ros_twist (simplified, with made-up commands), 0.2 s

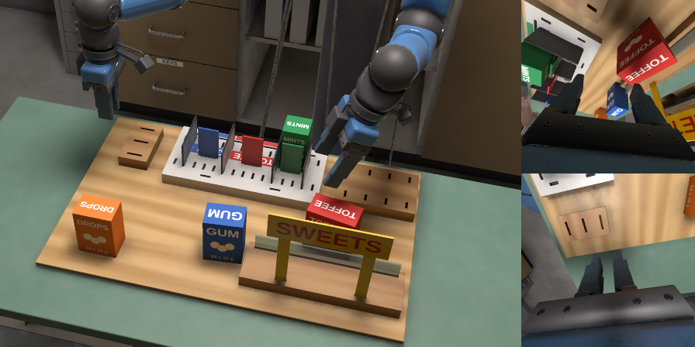R 601 -220 154, 0 0 -100, 96 29 0, 20. L 529 210 166, 22 -30 -93, 81 59 0, 74. Base. Camera 1453 538 1078, -64 -32 -70, -49 87 5

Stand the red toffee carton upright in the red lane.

right_twist: {linear: {x: 0.000, y: 0.000, z: 0.000}, angular: {x: 0.00, y: 0.00, z: 0.00}}
right_gripper: {position: 0.020}
left_twist: {linear: {x: 0.103, y: 0.120, z: -0.022}, angular: {x: -0.03, y: 0.01, z: -1.26}}
left_gripper: {position: 0.074}
cmd_vel: {linear: {x: 0.000, y: 0.000}, angular: {z: 0.00}}
